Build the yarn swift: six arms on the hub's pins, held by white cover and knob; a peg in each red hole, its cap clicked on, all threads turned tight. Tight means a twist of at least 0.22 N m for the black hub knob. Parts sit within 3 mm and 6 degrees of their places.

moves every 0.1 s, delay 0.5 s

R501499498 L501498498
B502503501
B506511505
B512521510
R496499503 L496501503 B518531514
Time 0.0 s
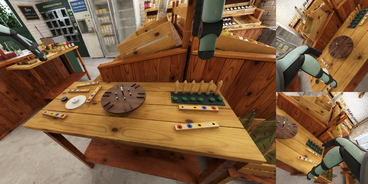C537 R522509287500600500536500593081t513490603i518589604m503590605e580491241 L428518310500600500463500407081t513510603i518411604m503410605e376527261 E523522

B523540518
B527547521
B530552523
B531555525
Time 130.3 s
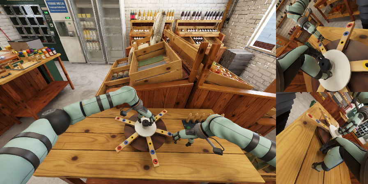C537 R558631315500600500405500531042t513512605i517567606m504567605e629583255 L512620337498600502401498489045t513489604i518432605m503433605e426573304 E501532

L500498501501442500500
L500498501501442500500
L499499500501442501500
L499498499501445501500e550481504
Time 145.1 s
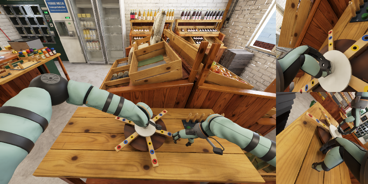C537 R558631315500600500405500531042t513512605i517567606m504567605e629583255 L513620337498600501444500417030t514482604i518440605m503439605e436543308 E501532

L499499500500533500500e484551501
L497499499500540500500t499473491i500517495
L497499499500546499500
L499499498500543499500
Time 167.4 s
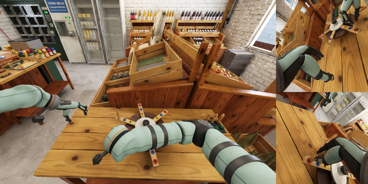C537 R480615308501600503466497594007t515530605i519550607m504549606e560585301 L428601331500600500422500437058t513497605i518425605m503425605e374538257 E501532

R501502498
hold
hold
hold
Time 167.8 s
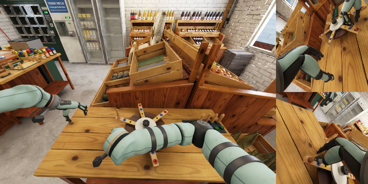C537 R480617308501600504466497594007t515530605i519550607m504549606e560586301 L428601331500600500422500437058t513497605i518425605m503425605e375538257 E501532

R501493499
R501488499
R501490499t497502500m500500499
Rt496503499m499501498
Rt496505498m499502498
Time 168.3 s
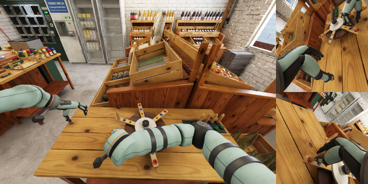C537 R480618308501600504466497594007t516530605i520550607m504549606e560587300 L428601331500600500422500437058t513497605i518425605m503425605e375538257 E501532

Rt498509496m499500498
Rt500512495m500498498
Rt502514495m501495499
R500499500496500501500
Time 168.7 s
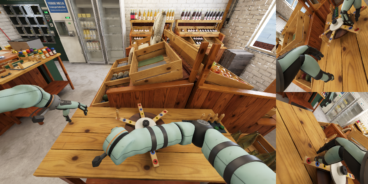C537 R480615308501600504466497594008t513528606i519549606m503550606e559585301 L428601331500600500422500437058t513497605i518425605m503425605e375538257 E501532

R500500501492500502500
R501500500494500502500t501502500m501495499
R501500499t502503501m501492499
R501500499t503505501
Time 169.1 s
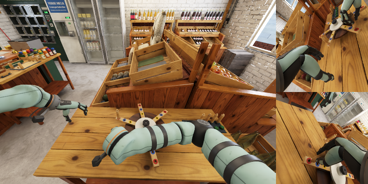C537 R480615308501600504466497594007t510530604i519548606m502552605e559585301 L428601331500600500422500437058t513497605i518425605m503425605e375538257 E501532

R501501499500500500500t504509499m501492498
R501502499t505514497m500491497
R500503498t504514496m500491495
R500503498
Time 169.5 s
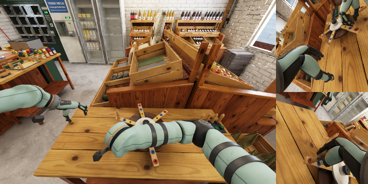C537 R480615308499600496466504594008t509529605i519547606m503551606e560586301 L428601331500600500422500437058t513497605i518425605m503425605e374538257 E501532

R501502499
R501501499
hold
hold
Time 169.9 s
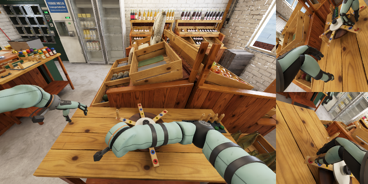C537 R480617308499600495466504594007t512528606i519547606m503549606e560587300 L428601331500600500422500437058t513497605i518425605m503425605e375538257 E501532

R501493499
R501488499
R501490499
hold
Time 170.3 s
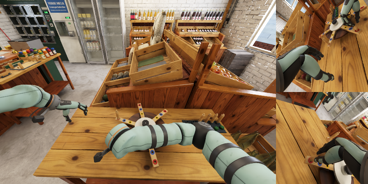C537 R479618308499600496466504594007t514529606i519548606m503548605e560587300 L428601331500600500422500437058t513497605i518425605m503425605e375538257 E501532

hold
hold
R501499499500500497500
R502499500499500495500
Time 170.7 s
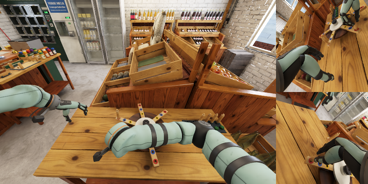C537 R479615308499600496466504594007t515529606i519548606m503548605e560585301 L428601331500600500422500437058t513497605i518425605m503425605e375538257 E501532

R502500500499500496500
R501500500
R501500499
R501501499
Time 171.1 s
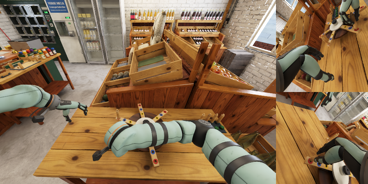C537 R479615308501600496466505594007t515529606i519548606m503548605e559585301 L428601331500600500422500437058t513497605i518425605m503425605e374538257 E501532

R501502499
R501503498
R501503498
R500502498
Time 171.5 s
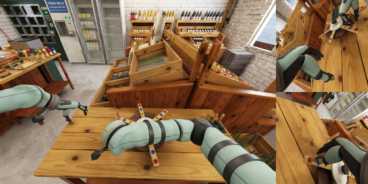C537 R480616308505600495467507594007t515529606i519548606m503548605e558584302 L428601331500600500422500437058t513497605i518425605m503425605e375538257 E501532

hold
R501500499
hold
hold
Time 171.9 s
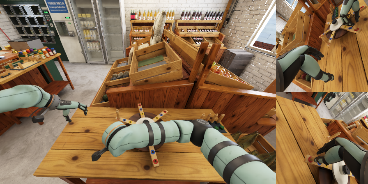C537 R480617308505600495467507594007t515529606i519548606m503548605e559585301 L428601331500600500422500437058t513497605i518425605m503425605e375538257 E501532

R501502498
R500505498
R500507498
R501508499
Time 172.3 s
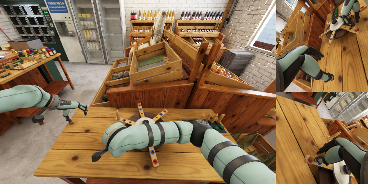C537 R480618308505600495467507594007t515529606i519548606m503548605e558585301 L428601331500600500422500437058t513497605i518425605m503425605e375538257 E501532

R501507499
R501505499
hold
hold
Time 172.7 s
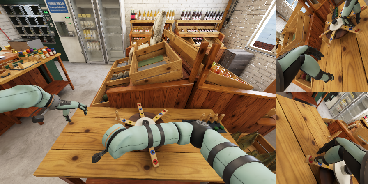C537 R479620308505600495467507594007t515529606i519548606m503548605e558587300 L428601332500600500422500437058t513497605i518425605m503425605e375538257 E501532

R502499499t498503499i499496499m500501500
R502497500t499501500i500499500
R502496500t500499500i500501500
R502496500
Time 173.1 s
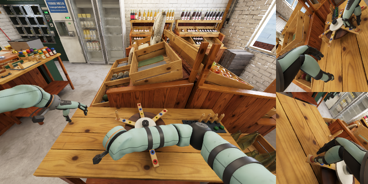C537 R479622308505600495467506594007t515528606i519548606m503548605e559588300 L428601332500600500422500437058t513497605i518425605m503425605e375538257 E501532

R502496500t500499500i500502500m500501500
Rt500498500i500503500m500502500
R501497499t500494499i500506499m500506500
R501495499t499492498i499509499m500513499
R501486499t499489498i499512499m500515500
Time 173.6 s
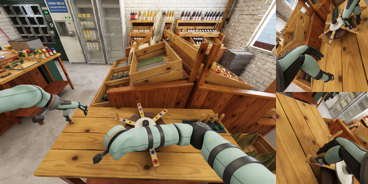C537 R480621308505600495467507594010t515526606i519549606m503549605e559587300 L428601332500600500422500437058t513497605i518425605m503425605e375538257 E501532

R502476499t498492499m501509500
R507463501t499496500m501503501
R515456504t499499500m500499500
R532471510501500500500m500499500e529486505
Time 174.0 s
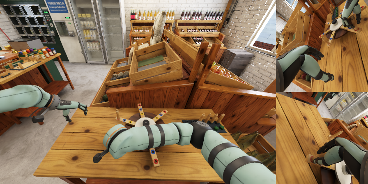C537 R480620308505600495467507594020t515522606i519554606m503555605e559586300 L428601331500600500422500437058t513497605i518425605m503425605e375538257 E501532

R549491517501500501500e548507495
R558501520e557516487
R559504520e556516481
R558504519501500500500e553514476
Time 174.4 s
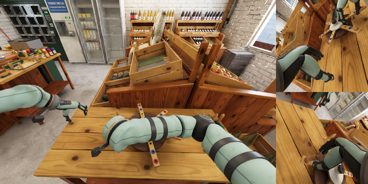C537 R485604310504600495466506594036t513515605i518563605m503564605e561577304 L428601331500600500422501437058t513497605i518425605m503425605e375538257 E501532

R557504519
R557505520
R557505520501501500500
R557504520e539504466
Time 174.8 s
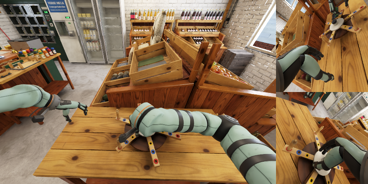C537 R508605319503600496466505594036t513515605i518564605m503563605e584581299 L428600331500600500422500437058t513497605i518425605m503425605e374538256 E501532

R558504520501500500500e534503466
R558504520
R557504520501500500500
R556504520
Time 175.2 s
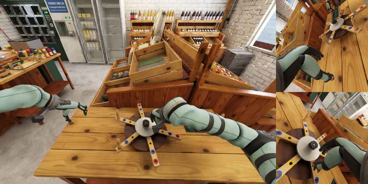C537 R530607327502600497467504594036t513515605i518564605m503563605e606584287 L428601331500600500422501437058t513497605i518425605m503425605e374538256 E501532

R556505519501500500500
R557504519502500500500e512499481
R557504520e508500486
R556504520501500500500e505499491
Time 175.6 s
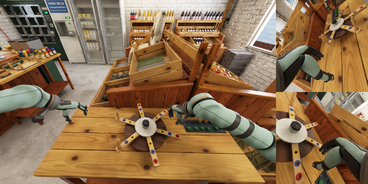C537 R555609337501600497467503594036t513515605i518564605m503563605e619584273 L428601331500600500422500437058t513497605i518425605m503425605e374538257 E501532

R555504519e502499496
R550507517501500500500
R542510515
R526512509
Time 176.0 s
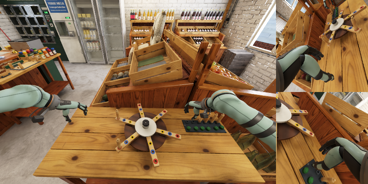C537 R583612348500600499466501594036t513515605i518564605m503563605e626582264 L428600331500600500422500437058t513497605i518425605m503425605e374538257 E501532

R511512503
R502507500
hold
R499499499
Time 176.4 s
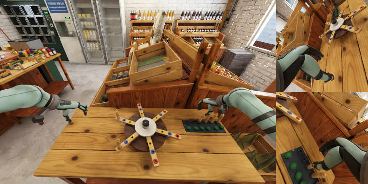C537 R603616355499600499466500594036t513515605i518564605m503563605e626582263 L428601331500600500422500437058t513497605i518425605m503425605e374538257 E501532

hold
R500500499t500503500i499497500m500497500
R499508500t500505500i499495500m500495500
R498518500t500505500m500495500
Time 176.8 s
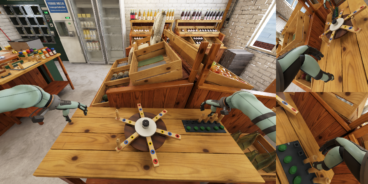C537 R605619356500600500466500594036t513515605i518564605m503563605e625584263 L428601331500600500422500437058t513497605i518425605m503425605e374538257 E501532

R499524499t500502500i500499500m500499500
R500525499t500510498i500494499m500497499
R500519499t500503500i500498500m500499500
R499512499501500500500t500510498i500493499m500496499
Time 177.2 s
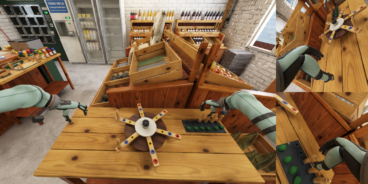C537 R605621356500600499466501594031t513517605i518561605m503561605e625585263 L428601331500600500422500437058t513497605i518425605m503425605e374538257 E501532

R500505499t500497501i500501501m500500501
hold
hold
hold
